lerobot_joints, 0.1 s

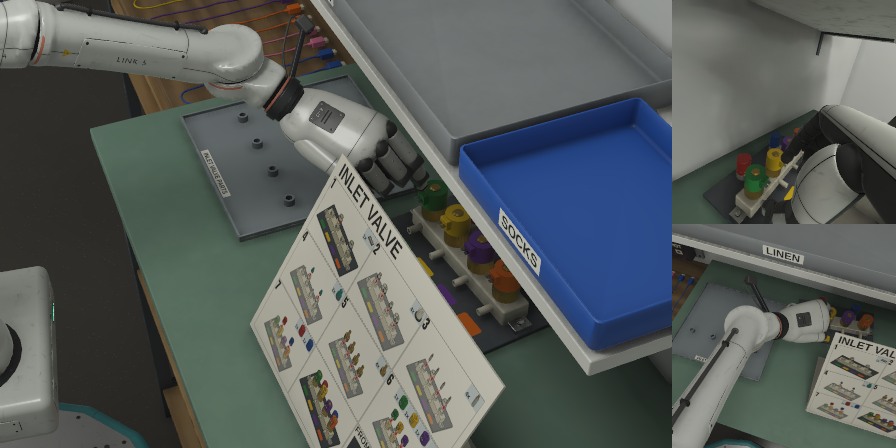R joints -12 6 109 -79 44 111, 727 19 134, 50 8 -86, 52 -82 23, 38, tips 22 26 176, 21 107 178, 9 62 105, -14 57 93, -30 55 85. Torso joints 320. Base. Camera 407 -1131 1130, 14 72 -68, 98 -22 -3
{"j1.pos": -11.9, "j2.pos": 5.8, "j3.pos": 109.3, "j4.pos": -79.0, "j5.pos": 44.2, "j6.pos": 110.9, "grip.pos": 28, "thumb_x.pos": 21.5, "thumb_y.pos": 25.7, "thumb_z.pos": 176.3, "index_x.pos": 21.2, "index_y.pos": 107.0, "index_z.pos": 178.2, "middle_x.pos": 8.7, "middle_y.pos": 62.0, "middle_z.pos": 105.0, "ring_x.pos": -13.9, "ring_y.pos": 57.4, "ring_z.pos": 93.4, "little_x.pos": -30.5, "little_y.pos": 55.4, "little_z.pos": 84.7, "t1.pos": 320.2, "forward.pos": 0.0, "left.pos": 0.0, "turn_left.pos": 0.0}

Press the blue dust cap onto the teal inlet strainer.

{"j1.pos": -16.1, "j2.pos": 6.3, "j3.pos": 106.5, "j4.pos": -75.5, "j5.pos": 56.6, "j6.pos": 97.0, "grip.pos": 27, "thumb_x.pos": 21.5, "thumb_y.pos": 25.7, "thumb_z.pos": 176.3, "index_x.pos": 21.6, "index_y.pos": 106.8, "index_z.pos": 177.9, "middle_x.pos": 8.7, "middle_y.pos": 62.2, "middle_z.pos": 105.3, "ring_x.pos": -13.9, "ring_y.pos": 57.4, "ring_z.pos": 93.2, "little_x.pos": -30.3, "little_y.pos": 55.6, "little_z.pos": 84.6, "t1.pos": 320.1, "forward.pos": 0.0, "left.pos": -0.1, "turn_left.pos": 0.0}
